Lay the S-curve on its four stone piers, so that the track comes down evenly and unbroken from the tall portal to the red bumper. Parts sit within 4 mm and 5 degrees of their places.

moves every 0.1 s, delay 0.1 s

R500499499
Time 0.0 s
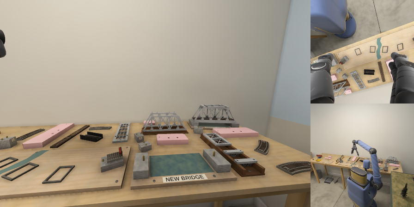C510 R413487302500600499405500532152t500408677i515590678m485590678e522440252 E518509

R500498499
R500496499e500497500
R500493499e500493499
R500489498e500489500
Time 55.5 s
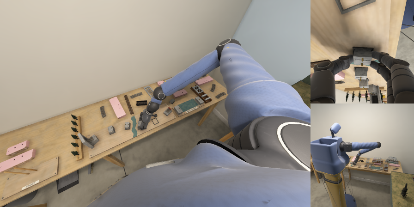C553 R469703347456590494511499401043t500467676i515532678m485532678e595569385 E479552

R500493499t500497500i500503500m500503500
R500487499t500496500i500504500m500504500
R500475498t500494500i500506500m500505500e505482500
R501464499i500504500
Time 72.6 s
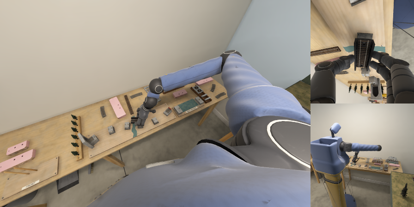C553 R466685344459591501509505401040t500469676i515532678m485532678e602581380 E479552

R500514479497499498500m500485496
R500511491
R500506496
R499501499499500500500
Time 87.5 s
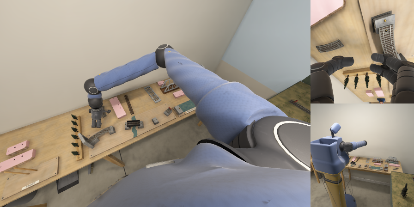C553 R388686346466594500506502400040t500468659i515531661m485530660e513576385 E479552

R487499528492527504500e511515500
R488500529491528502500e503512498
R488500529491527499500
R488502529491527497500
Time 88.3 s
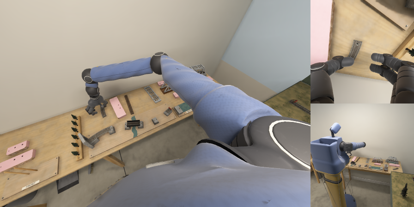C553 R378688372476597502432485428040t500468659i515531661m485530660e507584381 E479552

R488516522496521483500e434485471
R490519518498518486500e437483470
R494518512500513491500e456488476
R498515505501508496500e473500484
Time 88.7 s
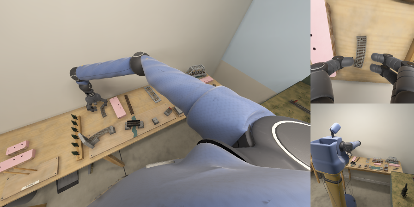C553 R375696382498600499413498451040t500468659i515531661m485530660e483579371 E479552

R500508501
hold
R501499499
hold
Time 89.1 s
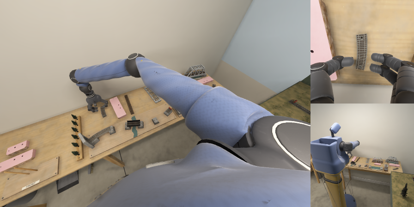C553 R375700383500600500410500455040t500468659i515531661m485530660e477579367 E479552

hold
hold
R500507498
R500516498
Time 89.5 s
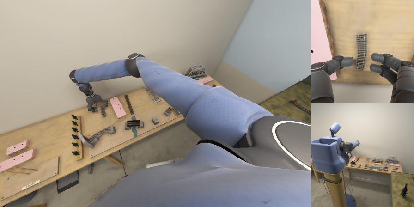C553 R375700383500600500411500455040t500468659i515531661m485530660e477579367 E479552

R501524498500500499500
R501527499
R500521498500500500500
R500512498
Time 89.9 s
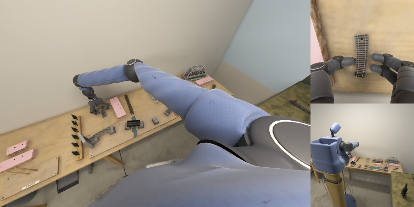C553 R375710383501600500411501455040t500468659i515531661m485530660e475585364 E479552

R500504499
R501500499
hold
hold
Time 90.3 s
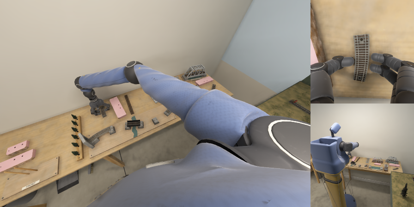C553 R375713382500600500411500455040t500468659i515531661m485530660e475587363 E479552

Rt500505499i500495499m500496500
Rm500495500
Rt500505500i500495500m500495500
Rt500503500i500495500m500495500
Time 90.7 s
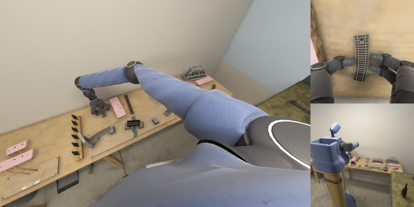C553 R375713382500600500411500455032t500472658i515527660m485527660e475587364 E479552

Rt500497500i500495500m500495500
Rt500499499i500499499m500499499
Rt500502498i500499499m500499499
Rt500505498i500499499m500499499
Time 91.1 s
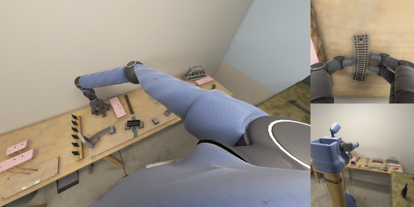C553 R375713383500600500411500455030t500471658i515524660m485524660e475587364 E479552

Rt500504499m500498500
R500498499
R500497499i500498500
R500496499m500497499
R500495499t500503499i500497499
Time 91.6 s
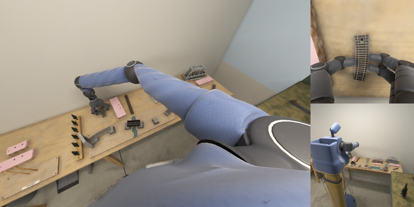C553 R375712383500600500411500455028t500473658i515524660m485524660e475587364 E479552

R500493499t500504499m500497499
R501489498i500496499m500496499
R503477498501497502500t500505499
R507467497501494505500t500506498i500495498m500495498
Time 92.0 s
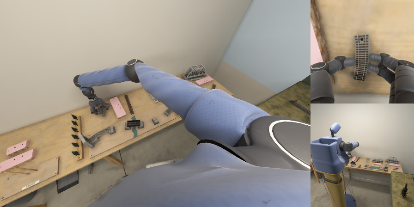C553 R375709382500600500411500455028t500473659i515524660m485524660e476585365 E479552

R514465497502493509500e542478531
R520468496503493511500t500507497i500494498m500494498e555476534
R524471495503492513500e560484532
R526476493503491514500t500508496i500493497m500493497e567493528
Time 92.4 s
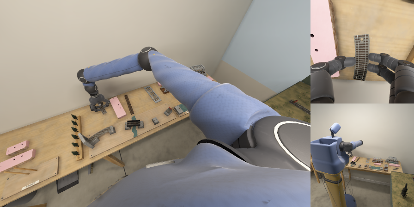C553 R381694381486599504417491446028t500473659i515524660m485523660e493575377 E479552

R529480494505491516500e574499525
R531484493506491517500t500509496e578504521
R535487492508490517500e581507516
R538488491510489517500e583511510
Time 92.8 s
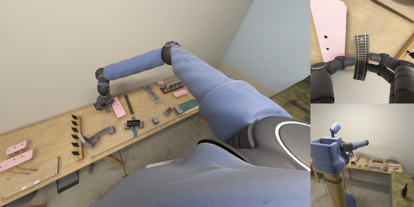C553 R392686379463593509428478434028t500473659i515523660m485523660e523573388 E479552

R542490490512487516500e585511505
R547491489514486514500e585510500
R552493488515485509500e578503497
R556495488515485503500e567495495
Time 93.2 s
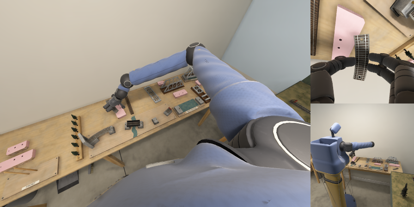C553 R411682376443580516447479418028t500473659i515523660m485523660e557576390 E479552

R556497488515484497500e554490494
R556499488516484494500e549486494
R555499489514484492500e543483493
R555500489512484489500e536479494
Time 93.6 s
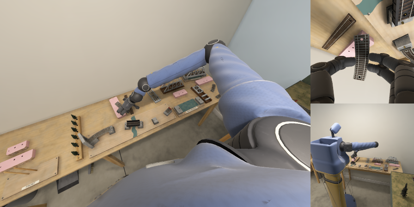C553 R435681371442579521468502405028t500473659i515523660m485523660e580571388 E479552

R552501489509485484500e517473498
R549501490505486480500e499464502
R546501491501486476500e486461507
R544502491498486475500e479464507
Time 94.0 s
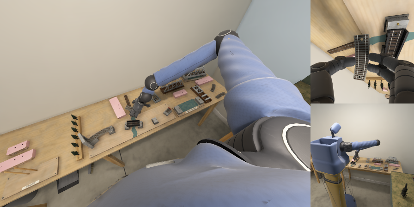C553 R457682367456588519492517402028t500473659i515523660m485523660e588561387 E479552

R545503492495487475500e478467505
R548504493493487476500e483472503
R548508493492488480500e492484501
R546513493493489484500e500494500
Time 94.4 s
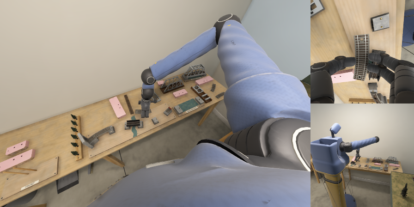C553 R478682364484599506517509402028t500473659i515523660m485523660e583546389 E479552

R534515494495492490500
R519517495498496495500
R506512498499498498500
hold
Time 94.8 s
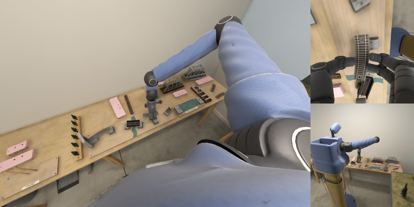C553 R491691361495600499528500404028t500473659i515523660m485523660e584547388 E479552

R499500499500500499500
hold
hold
R498499496
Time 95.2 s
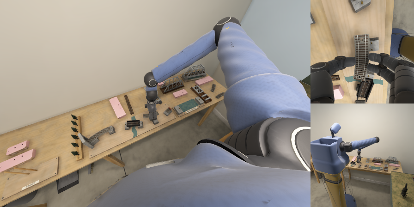C553 R491692361496600498528500404028t500473659i515523660m485523660e583548389 E479552

R496500491
R492502485
R489503479500500499500
R488504477
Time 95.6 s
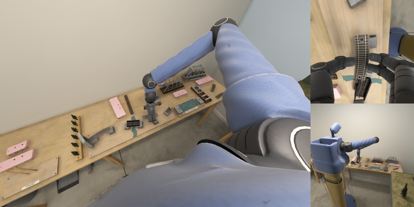C553 R489692357496600498528500404028t500473659i515523660m485523660e581549389 E479552

R489503479t500510495i500492497m500492497e482505504
R493505486
R497510494
R500512498
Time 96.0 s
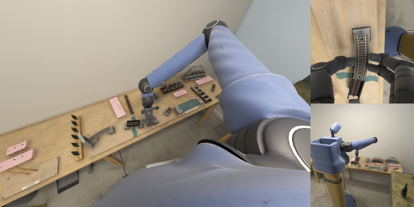C553 R486695350497600498528499404028t500473659i515523660m485523661e573552391 E479552

R500509499
R499505498
R497501498
R496500498
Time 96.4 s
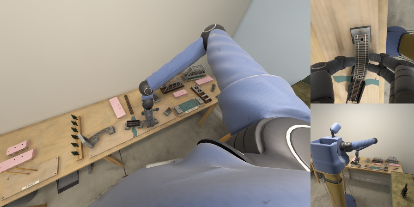C553 R485699350497600498528499404028t500473659i515523660m485523661e572556391 E479552

R497502498
R499504499
R500505499
R500504499
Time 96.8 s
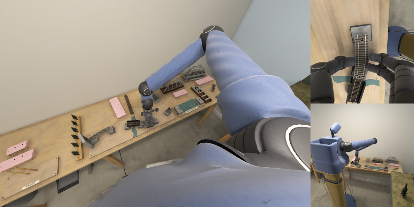C553 R485701350497600498528499404028t500473659i515523660m485523661e571557391 E479552

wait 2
R499500498t500507497i500495498m500494498
Rt500502499i500498499m500498499
Rt500499500i500501500m500501500
R500498498t500497500i500503500m500503500
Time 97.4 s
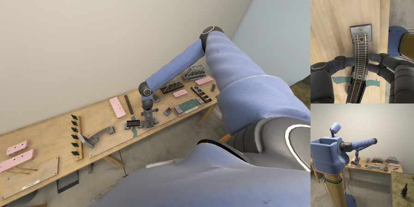C553 R485701350496600498528499404028t500473659i515524660m485523660e571557391 E479552

R500494498t500496500i500504500m500504500
R500488499t500494500i500507500m500507500
R502480500500502500500t500497500i500505500e508484500
R508473502501504500500
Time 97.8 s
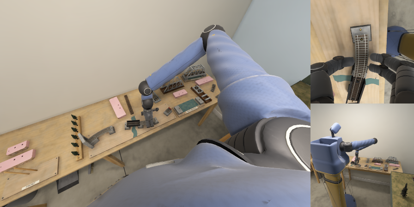C553 R485698350496600498528499404038t500468659i515529660m485529660e572556391 E479552

R523472508502508501500m500501500
R537475515502511503500e562483486
R545482517503513505500e569482481
R545487518505514506500e572488476
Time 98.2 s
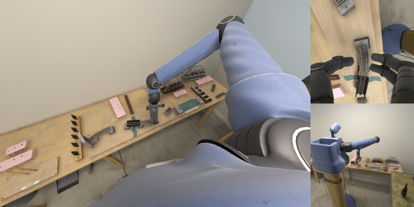C553 R497687355493600502515503401040t500468659i515531660m485531660e587547388 E479552

R542490517506515507500e574498471
R540492516506515507500
R539493515507515507500
R539495515508515507500
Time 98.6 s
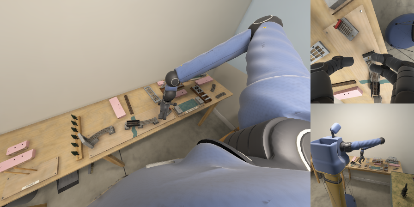C553 R514684363484598512492511401040t500468659i515531660m485531660e616545376 E479552

R539495515508516508500e569512453
R538495515508517508500e565512448
R538496514508517508500e562514444
R538497515508517508500
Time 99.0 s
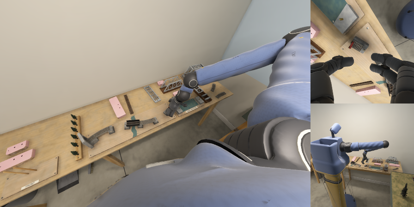C553 R531681371478594528467520408040t500468659i515531660m485531660e644549357 E479552

R539498516508518509500
R541497517508518509500
R544497517508520509500
R546498518507522510500
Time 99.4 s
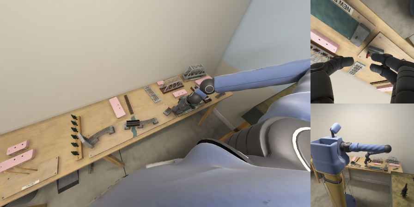C553 R548681379477587544441523423040t500468659i515531660m485531660e666556332 E479552

R548498520505522511500
R549498521503522510500
R549498522501523510500
R548498521500523510500e514503461
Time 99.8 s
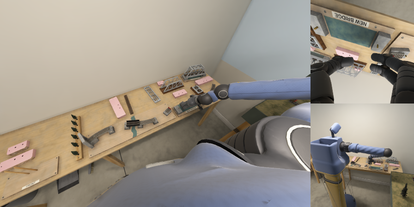C553 R569681388482581555416517448040t500468659i515531660m485531660e679559309 E479552

R549498522500523510500e513504464
R549499521499523511500e512503468
R550499520498523511500e508503473
R549499521498522510500e505504479
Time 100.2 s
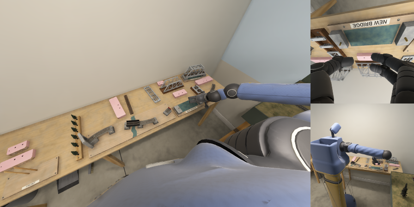C553 R591681398488580559402501480040t500468659i515531660m485531660e684560294 E479552

R549499522497522510500e505499486
R549499522495522510500e502493496
R549499522492522509500
R548500522489521508500
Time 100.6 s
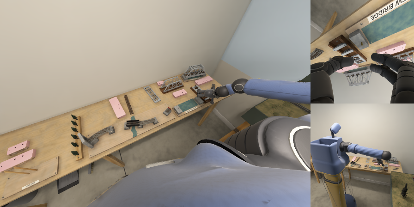C553 R613681408495582557402485513040t500468659i515531660m485531660e686559288 E479552

R548500523487521508500
R547500523485521507500
R547501522484520506500
R547502523483519505500
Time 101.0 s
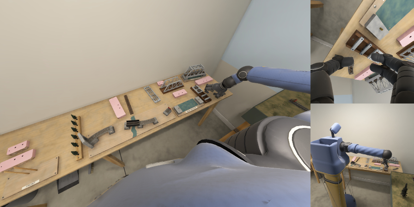C553 R634683418500591541413480545040t500468659i515531660m485531660e684558294 E479552

R548504523483519504500
R548505524483519504500
R549507523484518503500
R549510523486517502500
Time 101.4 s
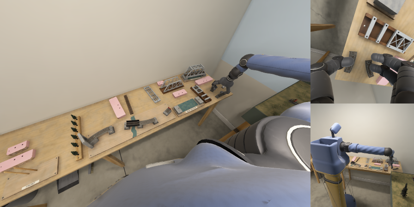C553 R655686427500598517431487572040t500468659i515531660m485531660e678556311 E479552

R547514523488516501500e463500561
R542520520491514500500
R533520516494511499500
R519522506497506498500
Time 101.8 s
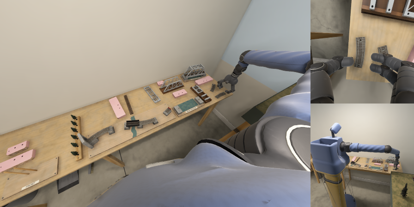C553 R675694435499600501450498586040t500468659i515531660m485531660e665557332 E479552

R507516502500503498500
hold
hold
hold
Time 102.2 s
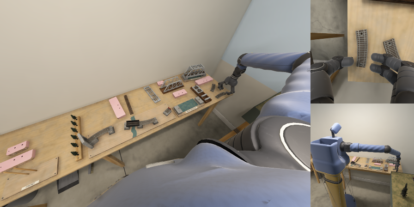C553 R678699437500600500454500589040t500468659i515531660m485531660e660560339 E479552

R498499499
hold
hold
hold
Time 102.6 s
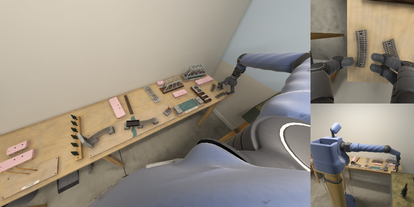C553 R678700437500600500454500589040t500468659i515531660m485531660e660560339 E479552

R499498498
hold
hold
R499505499
R499514498
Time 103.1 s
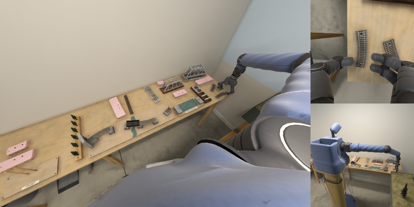C553 R678700437500600500454500589040t500468659i515531660m485531660e660560339 E479552

R498522498
R500524497500500500500
R500518498
R499510498
